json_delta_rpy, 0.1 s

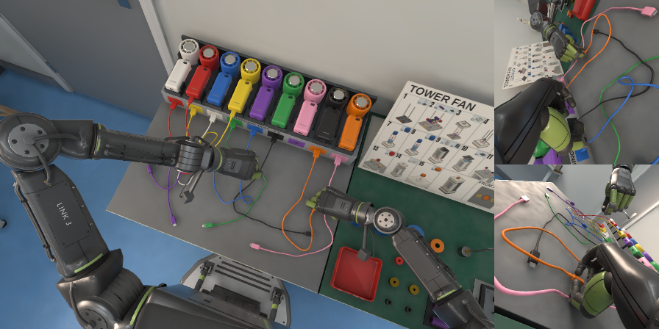R 418 -128 3, 10 35 -93, 2 94 35, 0, tips 18 37 105, 19 59 109, 7 44 66, -10 42 58, -22 41 53. L 439 99 105, 48 -1 -88, 1 100 0, 15, tips 17 -26 107, 17 -68 108, 7 -43 74, -10 -40 66, -21 -39 60. Base. Camera 176 1 951, 30 10 -95, 35 -94 1

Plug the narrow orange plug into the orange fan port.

{"right": {"position": {"x": 0.3, "y": 0.1, "z": -0.1}, "grip": 0.08, "thumb": {"thumb_x": 0.0, "thumb_y": -1.4, "thumb_z": 0.3}, "index": {"index_x": -0.5, "index_y": 1.8, "index_z": -0.1}, "middle": {"middle_x": 0.0, "middle_y": 0.3, "middle_z": 2.3}, "little": {"little_x": 0.1, "little_y": -0.7, "little_z": 2.7}}}
